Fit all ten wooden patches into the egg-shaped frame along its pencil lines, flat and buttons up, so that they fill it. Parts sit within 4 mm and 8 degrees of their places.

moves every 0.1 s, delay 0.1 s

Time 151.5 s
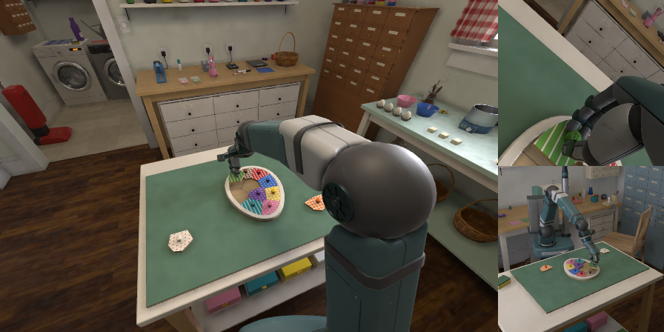C541 R491626388499600493467506594010t515534625i524559626m507558626e536541289

R501507500500501501500
R502513499501502501500
R501514500501502501500
R500511500
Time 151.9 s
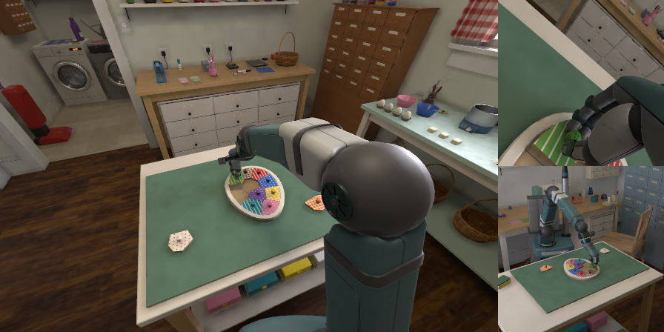C541 R492629388498600493468506595010t515534625i524559626m507558626e536541289

R500509500
R500507501500500500500
R499506501
R498505501
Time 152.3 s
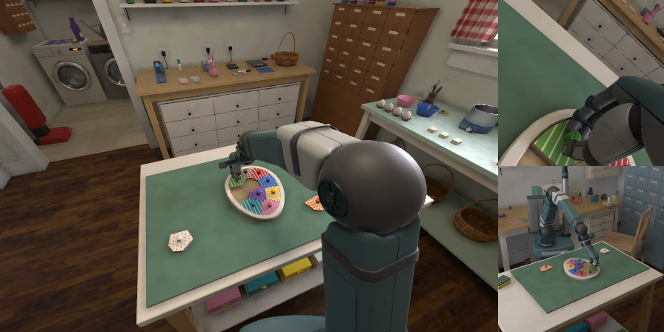C541 R492633388498600493469505595010t515534625i524559626m507558626e535542290

R499503501
R500501500
hold
R500500500
Rt500504499m500498499
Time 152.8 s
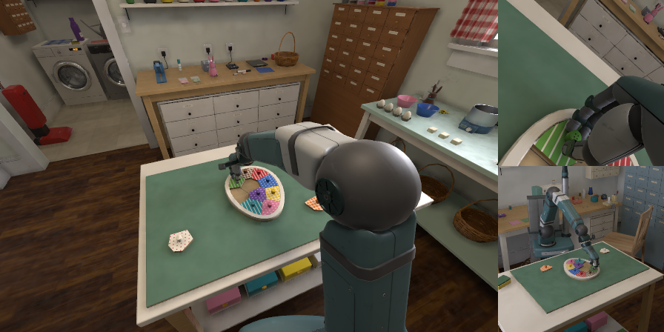C541 R491634388498600493469505595010t515533625i524559626m507558626e535542291

Rt500501500i500499500m500499500
Rt500499500i500501500m500501500
Rt500497500i500504500m500503500
Rt500495500i500506500m500505500
Rt500493500i500507500m500509500
Rt500496500m500506500
Ri500502500
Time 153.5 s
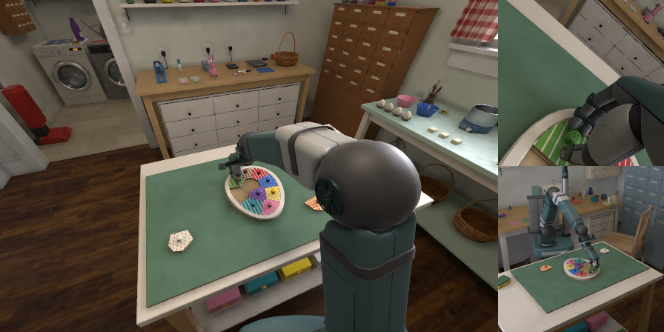C541 R491634388498600493469506595020t515529625i524564626m507563626e535542291

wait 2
R500499500
R500494500
R499488499
R496484494500499500500
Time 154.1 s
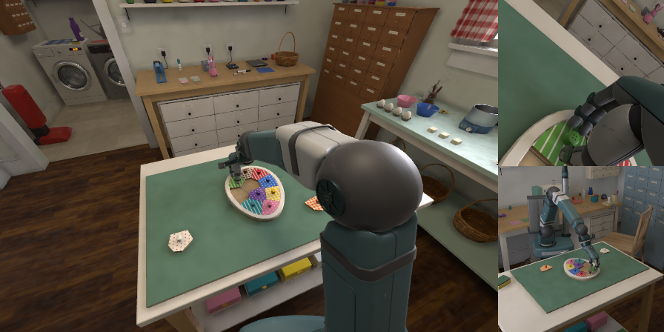C541 R491633388497600493469505595025t515527625i524566626m507567626e535542291

R491484487500497500500
R484488477499494499500
R478493467498492498500
R472497460497490498500
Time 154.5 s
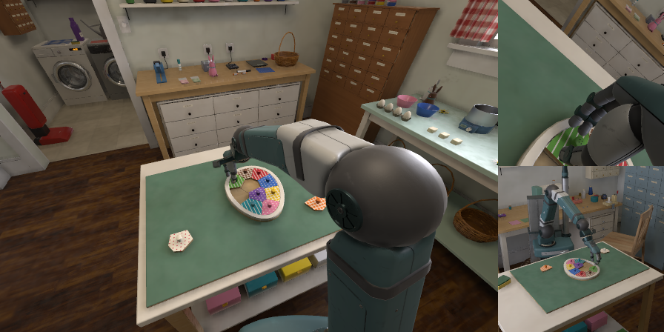C541 R486627381499600493463506593025t515527625i524566626m507567626e536540286

R469499455496488497500
R467500454495487496500
R466500453494486495500
R465501453494485495500
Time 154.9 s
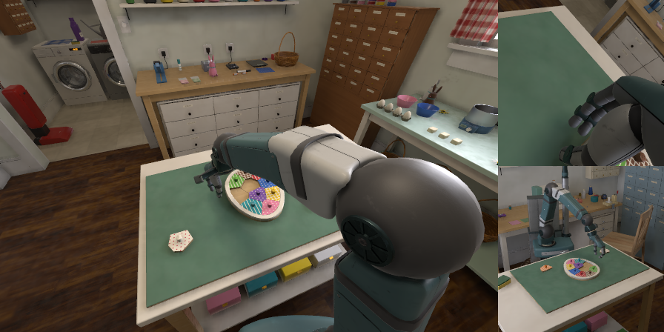C541 R475626363505599488448513584025t515527625i524566626m507567626e536538279

R465500453494485495500
R465500452495485495500
R466501452496485496500
R469503457497487497500
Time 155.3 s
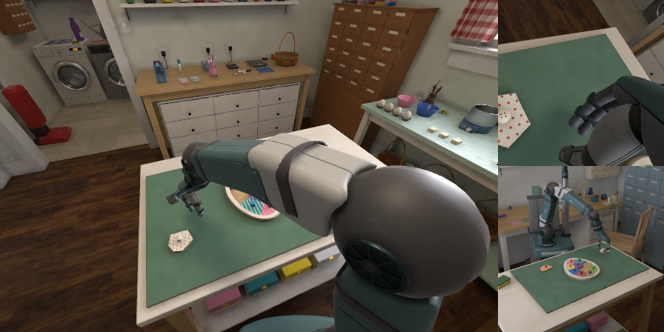C541 R462627344516597483433523570025t515527625i524566626m507567626e534538276

R474505463498489498500
R480509472498492498500
R487512481499495499500
R493509490
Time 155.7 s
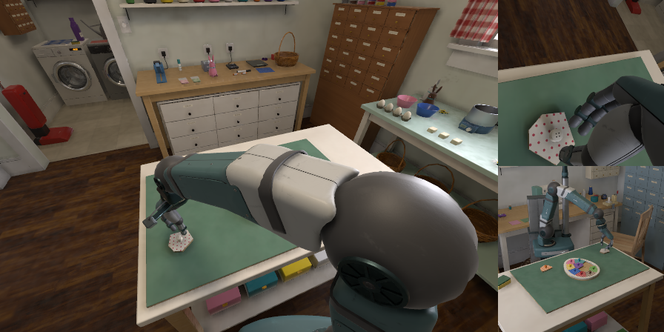C541 R453629331522596483424528559025t515527625i524566626m507567626e531538274

hold
hold
hold
R500506500t500507500i500494500m500494500
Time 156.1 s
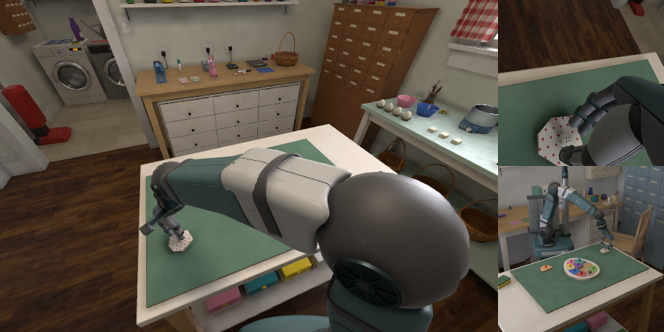C541 R452631329522596483424528558025t515527625i524566626m507567626e530539274

R500511500
R500513500t500507500i500494500m500494500
R500511500t500506499i500493499m500494499
R500507500t500501500i500494500m500494500
